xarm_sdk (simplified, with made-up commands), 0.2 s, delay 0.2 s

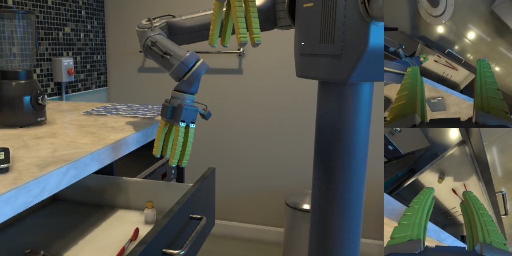R 506 -63 183, 23 -3 -97, -22 97 -8, 61. L 425 137 473, 0 0 -100, 0 100 0, 110. Camera 821 929 474, -35 -92 -19, -93 36 0
right.set_servo_cartesian([505.6, -63.0, 183.2, -175.5, 12.4, -166.2])
right.set_gripper_position(470)
left.set_servo_cartesian([425.2, 136.7, 473.0, -180.0, -0.1, -180.0])
left.set_gripper_position(849)

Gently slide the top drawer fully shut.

right.set_servo_cartesian([444.6, -19.7, 187.5, -172.2, 19.2, -181.0])
right.set_gripper_position(461)
left.set_servo_cartesian([425.1, 136.8, 473.1, -180.0, 0.0, -180.0])
